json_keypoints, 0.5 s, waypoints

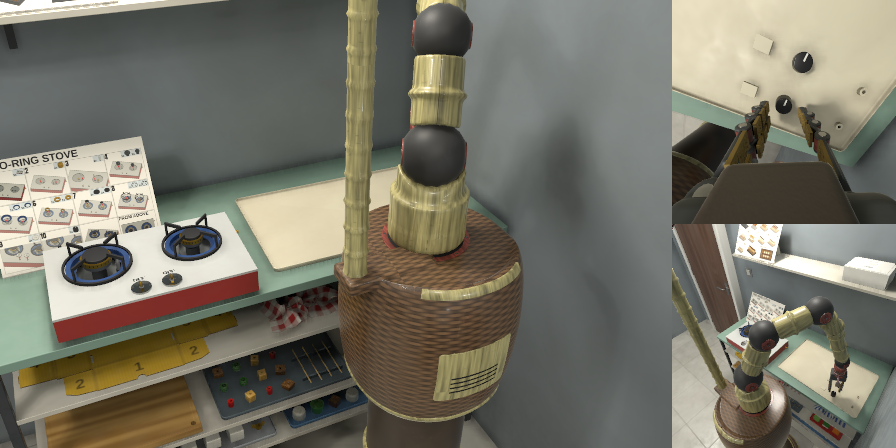R 463 -244 81, 0 0 -100, 42 -91 -1, 47. Base. Camera -943 639 1079, 76 -34 -55, -40 -92 1
{"arm": {"points": [462.9, -244.8, 200.7, 448.8, -213.9, 80.9, 476.5, -274.6, 80.6]}, "base": [0.0, 0.0, 0.000]}

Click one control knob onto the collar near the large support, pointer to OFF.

{"arm": {"points": [461.4, -244.1, 152.3, 447.0, -213.0, 32.6, 474.8, -273.7, 32.1]}, "base": [0.1, 0.1, 0.000]}
